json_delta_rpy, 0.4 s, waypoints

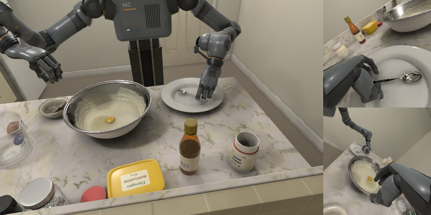R 489 -351 196, 6 20 -98, 31 93 21, 36, tips 17 21 123, 26 73 124, 6 74 125, -15 74 121. L 475 199 24, -14 -14 -98, -91 40 7, 12, tips 17 -27 107, 26 -66 109, 6 -44 74, -13 -40 66. Camera 1156 -31 519, -79 7 -61, 13 99 -6

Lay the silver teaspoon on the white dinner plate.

{"right": {"position": {"x": -0.2, "y": 0.1, "z": -0.1}, "thumb": {"thumb_x": 0.1, "thumb_y": 0.1, "thumb_z": 0.0}, "index": {"index_x": -0.4, "index_y": -0.1, "index_z": 0.0}, "middle": {"middle_x": 0.0, "middle_y": -0.1, "middle_z": 0.0}, "ring": {"ring_x": -0.2, "ring_y": 0.2, "ring_z": 0.0}}, "left": {"position": {"x": -16.2, "y": -0.1, "z": 64.4}, "rotation": {"roll": 0.0, "pitch": -0.1, "yaw": 0.0}, "thumb": {"thumb_x": 0.0, "thumb_y": 0.2, "thumb_z": 0.0}, "index": {"index_x": -0.2, "index_y": 0.3, "index_z": 0.0}, "middle": {"middle_x": 0.0, "middle_y": 0.0, "middle_z": 0.1}, "ring": {"ring_x": -0.1, "ring_y": 0.1, "ring_z": -0.4}}}
